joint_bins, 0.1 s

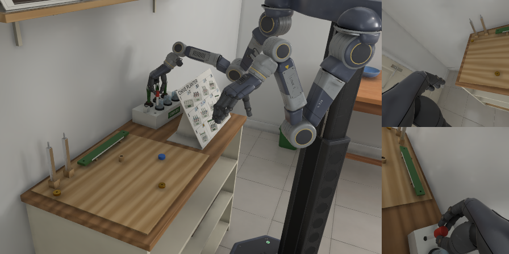R joints 69 38 -27 63 41 -69 -42, 464 -574 198, 0 0 -100, 99 -10 0, 14, tips 15 32 125, 24 61 126, 7 61 125, -10 42 58, -22 41 52. L joints -13 26 1 126 -8 -116 6, 428 145 385, 0 0 -100, -100 0 0, 96, tips 15 12 123, 21 -106 124, 4 -106 125, -13 -107 122, -28 -104 102. Torso joints 835. Base. Camera 924 1024 835, -34 -83 -45, -93 35 5

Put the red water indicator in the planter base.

125 134 129 113 138 128 109 1 128 128 128 128 128 128 128 128 128 128 128 128 128 128 128 128 128 128 128 128 128 128 255 128 128 128 128 128 128 128 128 128 128 128 128 128 128 128 128 128 128 128
